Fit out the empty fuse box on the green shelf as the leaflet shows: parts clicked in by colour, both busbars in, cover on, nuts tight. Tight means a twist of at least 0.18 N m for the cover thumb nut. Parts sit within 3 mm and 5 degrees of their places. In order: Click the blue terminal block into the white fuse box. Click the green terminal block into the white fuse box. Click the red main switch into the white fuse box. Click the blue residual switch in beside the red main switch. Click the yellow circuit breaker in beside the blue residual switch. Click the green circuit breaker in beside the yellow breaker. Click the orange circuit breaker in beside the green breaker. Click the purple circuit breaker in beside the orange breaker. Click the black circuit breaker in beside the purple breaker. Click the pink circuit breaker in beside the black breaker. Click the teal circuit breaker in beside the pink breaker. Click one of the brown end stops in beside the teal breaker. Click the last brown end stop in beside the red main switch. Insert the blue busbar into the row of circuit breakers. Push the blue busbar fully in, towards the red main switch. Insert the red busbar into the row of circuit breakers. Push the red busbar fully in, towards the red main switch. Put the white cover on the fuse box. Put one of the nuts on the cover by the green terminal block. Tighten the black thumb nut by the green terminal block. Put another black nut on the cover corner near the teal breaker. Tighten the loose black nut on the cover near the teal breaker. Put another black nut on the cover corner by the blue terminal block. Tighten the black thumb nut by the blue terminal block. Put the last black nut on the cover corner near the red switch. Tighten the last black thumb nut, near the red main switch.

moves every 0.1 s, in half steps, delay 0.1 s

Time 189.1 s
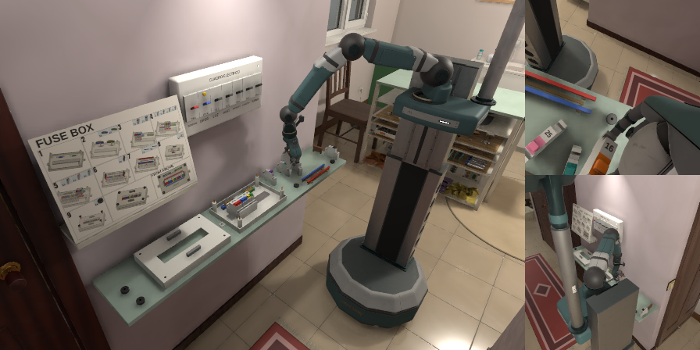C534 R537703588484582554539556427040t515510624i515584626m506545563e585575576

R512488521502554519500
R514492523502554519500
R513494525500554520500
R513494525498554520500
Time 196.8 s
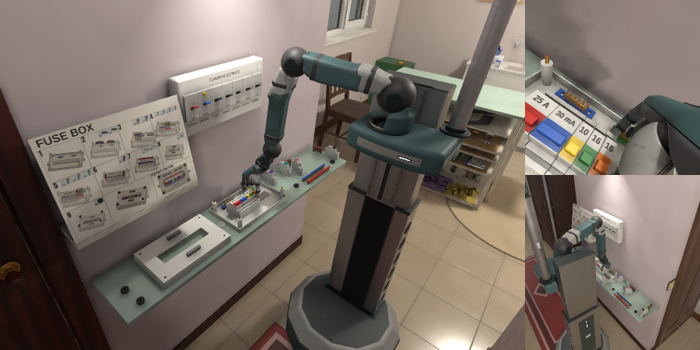C534 R492722542504596471428523566040t515509624i515583625m506545563e525581531

R490528476
hold
R495522475
R495522475
hold
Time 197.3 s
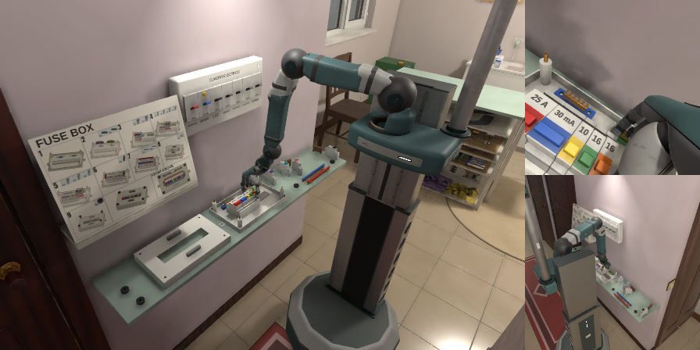C534 R492723543503596472428522566041t515507624i515581625m506545563e525582531

R493520474
R493514474
R493508472
R493506472
R493502474
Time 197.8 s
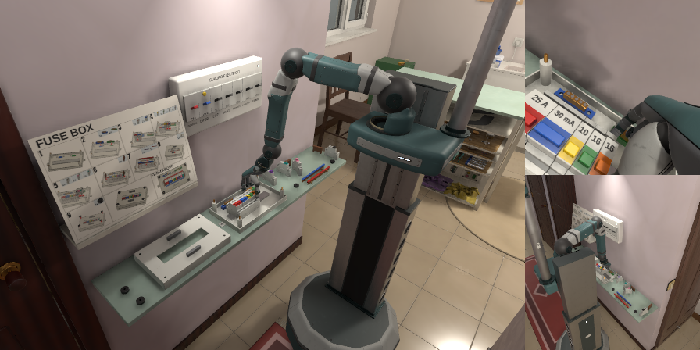C534 R492723542503596472428522566040t515508624i515582625m506545563e525582531

R493500474
R493500474
hold
R491500474
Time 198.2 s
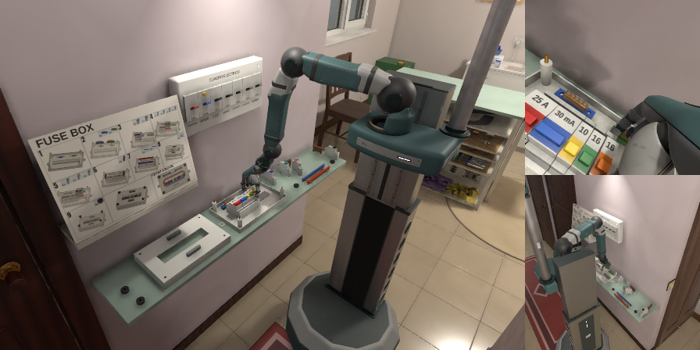C534 R492722542504596472428522566039t514510624i515583625m506545563e525581531

hold
Rt503524497
hold
R492502476
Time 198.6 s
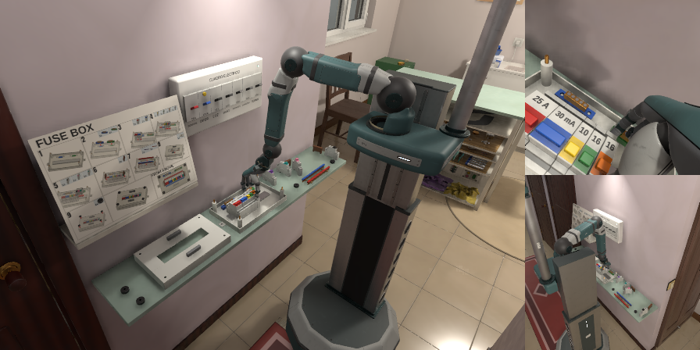C534 R492722542504596472428522566039t515510624i515583625m506545563e525581531

hold
R490500476
R490498476
hold
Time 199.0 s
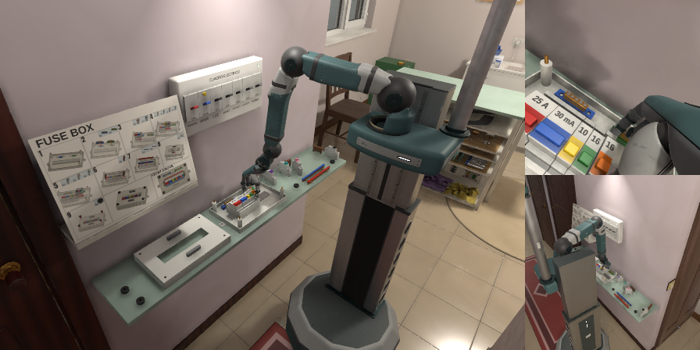C534 R492722542504596472428522566039t515510624i515583625m506545563e525581531

R490498476
hold
hold
R490502476
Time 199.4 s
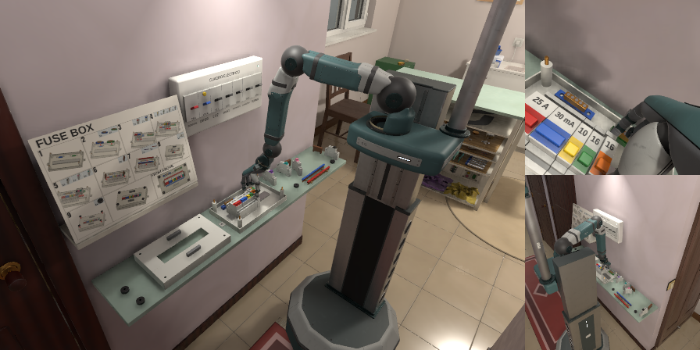C534 R492721542504596471428522566039t515510624i515583625m506545563e525580531

R490502476
hold
R490500476
R488496475
R488494475
R490494478t501524497i502473495
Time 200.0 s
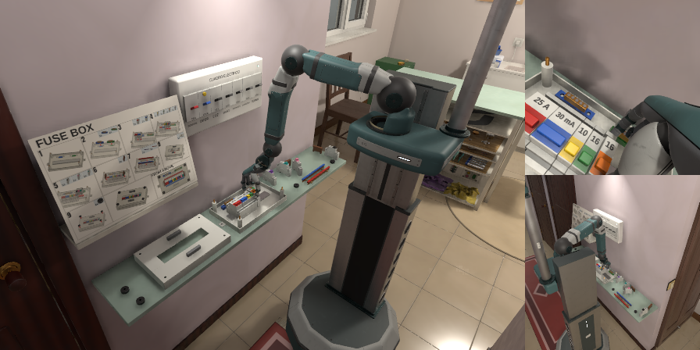C534 R492721542504596471428523566039t516510624i515583625m506545563e525579531

R490496478
R488496477
R488498477
hold
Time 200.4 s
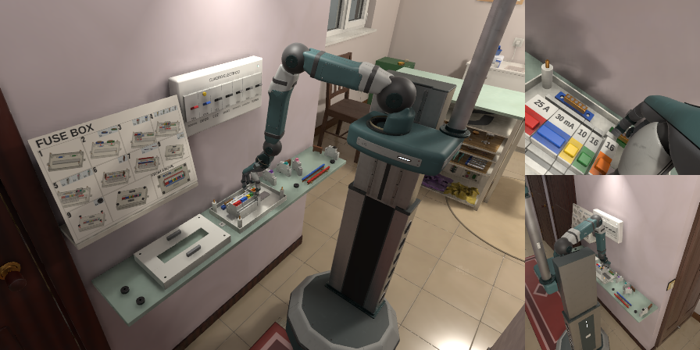C534 R492719542504596471428523566039t515509624i514582625m506545563e526578531

hold
R488508477507500505500
R488512475510498510500
R491514474507498507500
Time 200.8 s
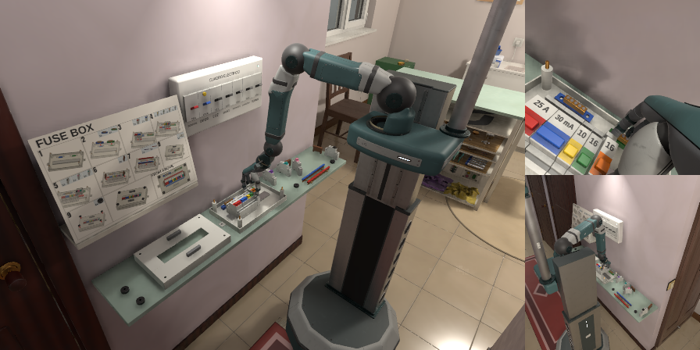C534 R492720542501596473427519565040t515509624i514582625m506545563e525578531

R488512475
R486512477
R488510477
R490508476
